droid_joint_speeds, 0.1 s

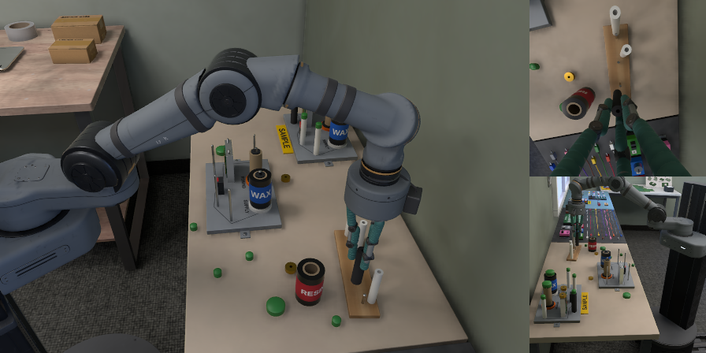R joints 36 13 50 58 -25 85 20, 498 -457 109, 0 -1 -100, 100 -7 0, 20. Torso joints 711. Base. Camera 11 -723 718, 52 58 -62, 75 -66 0

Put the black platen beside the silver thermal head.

[0.08, -0.20, -0.34, -0.19, -0.27, 0.75, -0.43, 0.92, -0.001, 0.000, 0.000, 0.00]
